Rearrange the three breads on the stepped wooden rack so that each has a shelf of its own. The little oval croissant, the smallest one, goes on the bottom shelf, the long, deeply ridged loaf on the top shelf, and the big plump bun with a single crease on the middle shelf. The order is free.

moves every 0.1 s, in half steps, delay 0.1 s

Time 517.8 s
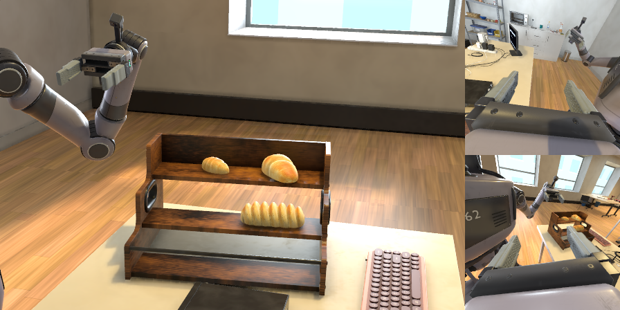C517 R354556507555515582581467452094e276596485 L426560578467522408406498534094e416611651

hold
R500506500 L500506500
R500518500e500518500 L500518500e500518500
R500536500e500536500 L500536500e500536500
R500548500e498546500 L500548500e498546500
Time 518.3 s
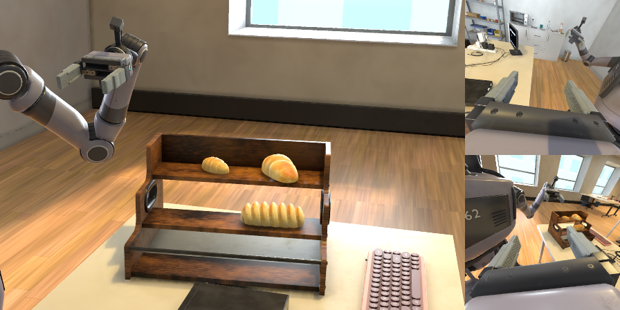C517 R354559507555515582581467452094e276598485 L426563578467522408406499534094e416613651

R500550500e499548502 L500550500e496548499
R500546500e498544500 L500546500e498546499
R500542500e500542500 L500544500e500542500
R500536500e501540498 L500536500e504538501
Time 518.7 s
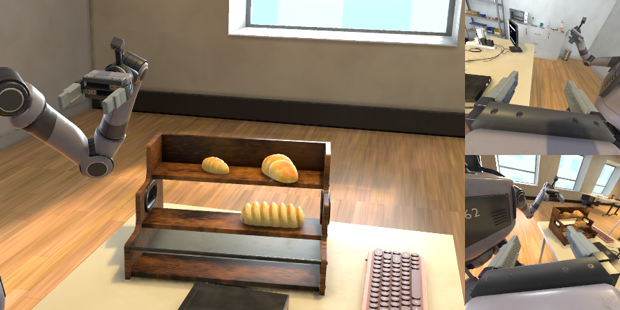C517 R354569507555515582581467452094e275608485 L426573578467522408406499534094e415623651

R500522500e505528497 L500520500e511526501
L500506500
hold
hold
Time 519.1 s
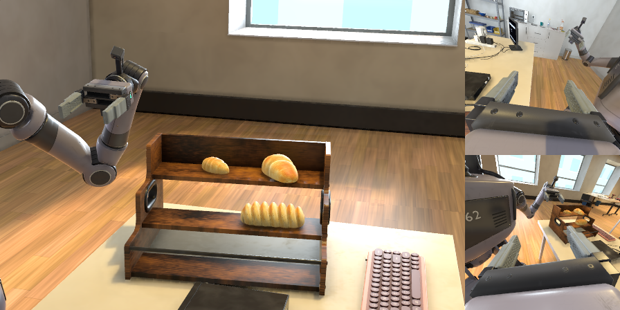C517 R354573507555515582581467452094e276614485 L426577578467522408406498534094e416629651

hold
hold
L521504503506496499488
L547506505514490499500
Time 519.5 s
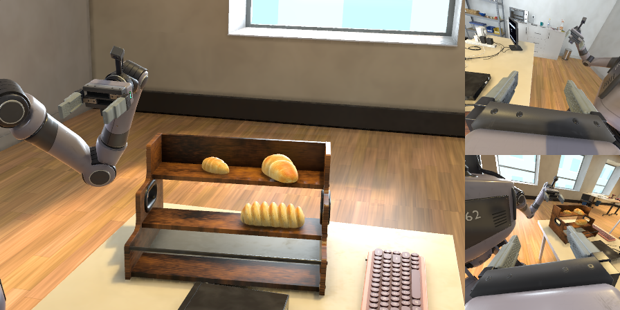C517 R354573507555515582581467452094e276614485 L427577578468523408405498532094e417628651

L574508508520484497500
L596510513526478496500
L607512514530476495500
L609512516532476496500
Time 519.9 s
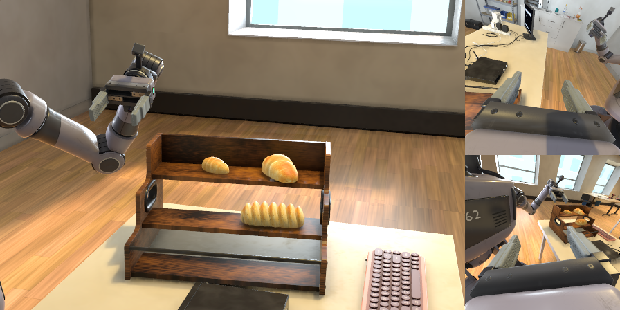C517 R354573507555515582581467452094e276614485 L443579580479538410402496521082e422621654

L609512516532476496500
L609512516532476494500
L609512516532474494500
L610512518532474494500
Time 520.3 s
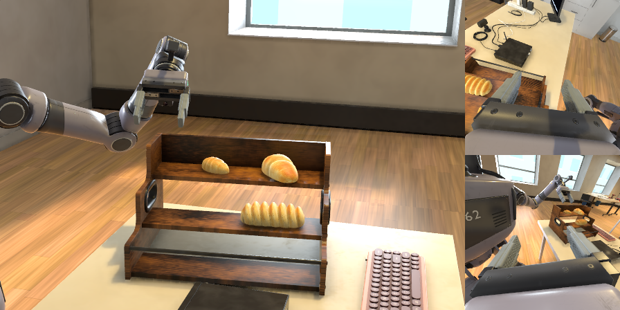C517 R354573507555515582581467452094e276614485 L467581583496558419400497503082e429607655

L608510518530474495500
L610510518532476494500
L610510520532476494500
L608510520532474494500
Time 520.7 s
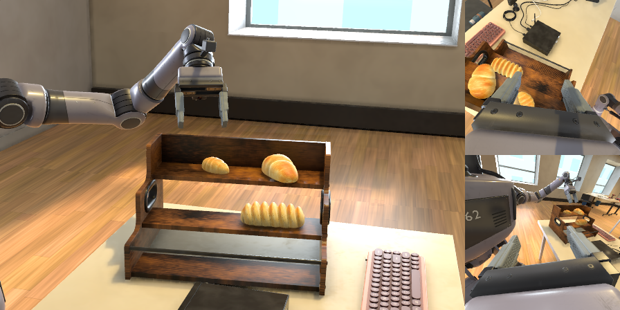C517 R354573507555515582581467452094e276614485 L493584588512577437401502483082e437587652

L608510520532474494500
L608508520532476494500
L602508520528478495500
L589508519523480494500e517432428
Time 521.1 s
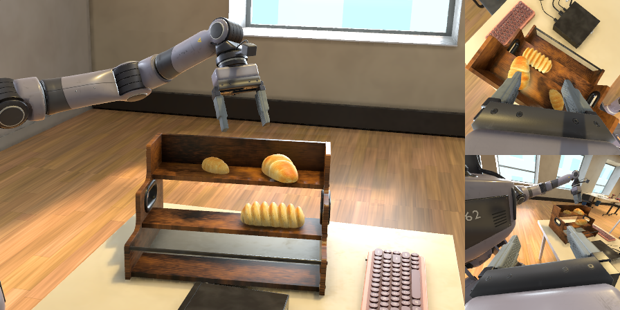C517 R354573507555515582581467452094e276614485 L512585592523587457405509469082e440572646

L561504514517486496500
L532502504510492498500
L515500502505496497500
hold
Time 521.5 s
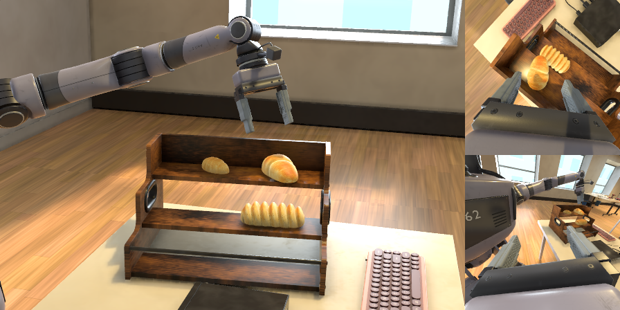C517 R354573507555515582581467452094e276614485 L523586594528591469409515462082e443561632

hold
hold
L505516495
L512534489
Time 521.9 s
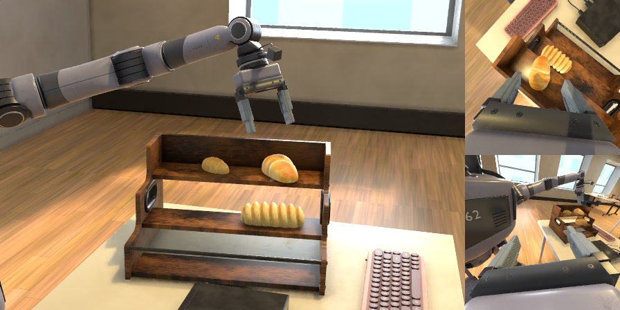C517 R354573507555515582581467452094e276614485 L524587594529591469409516462082e443561632

L519554485498502499500
L521564484498504499500
L518566491498504499500
L513558495498504499500
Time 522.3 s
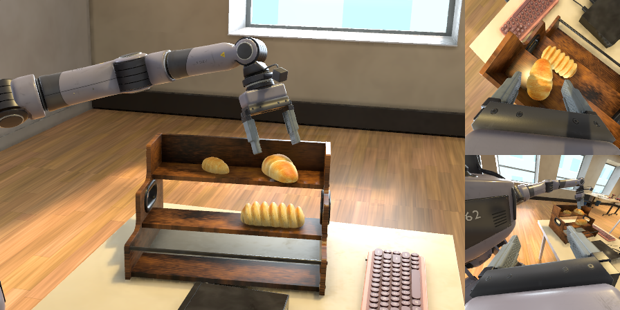C517 R354573507555515582581467452094e276614485 L528600591529590467408516464082e444565630

L508548500
L506536500
L502522501
L500512502e499496502
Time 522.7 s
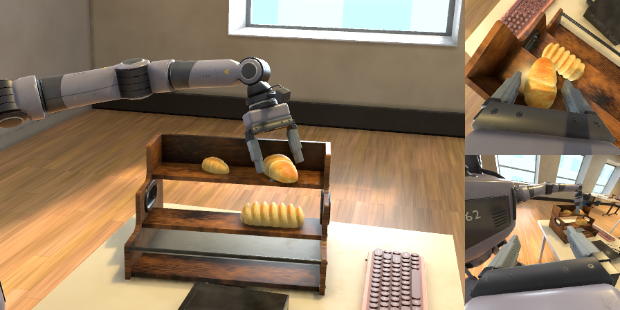C517 R354573507555515582581467452094e276614485 L529608591529590466408516465082e445568631

hold
hold
hold
L500500500500500500469
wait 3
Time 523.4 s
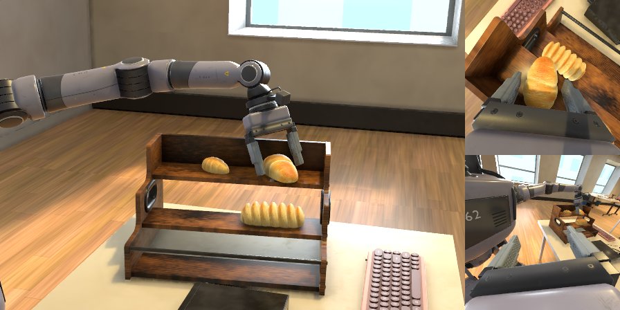C517 R354573507555515582581467452094e276614485 L529608591529590466408517465082e445567631

hold
L500500500500500500497
hold
hold
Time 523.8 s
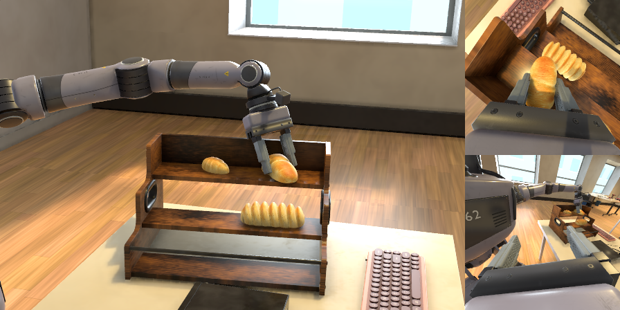C517 R354573507555515582581467452094e276614485 L529608591529590466408517465050e445567631

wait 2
L498484499
L493468496500496500500
L485450491500486500500
L475444490500476500500
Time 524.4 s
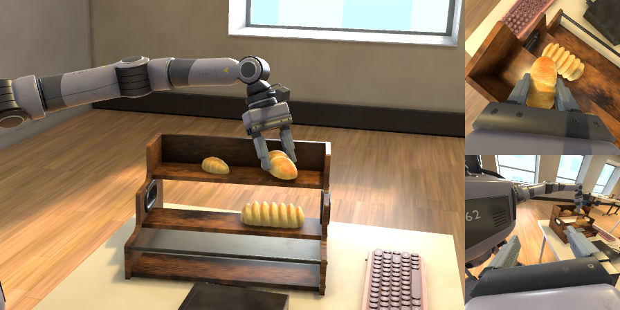C517 R354573507555515582581467452094e276614485 L529605591529590467408516464049e444566631

L454456481500468500500
L436476475500464500500
L427492471500464500500
L427504471500462500500
